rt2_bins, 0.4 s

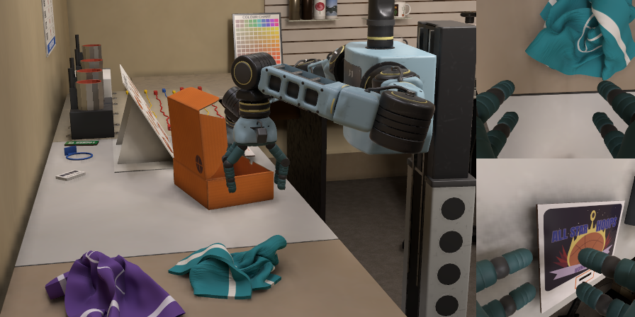R 398 -433 35, 9 -60 -80, 13 -79 60, 37, tips 19 -27 111, 19 26 111, -19 27 111, -19 -26 111. L 371 324 166, 0 0 -100, 100 8 0, 81, tips 19 49 131, 19 -48 131, -19 -48 131, -19 48 131. Base. Camera 458 1659 575, -4 -96 -26, -100 4 -2

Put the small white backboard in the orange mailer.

0 130 116 116 129 127 127 170 128 128 128 128 128 128 128 128 128 128 128 128 128 128 128 128 128 128 71 128 128 128 128 128 128 128 128 128 128 128 128 128 128 128
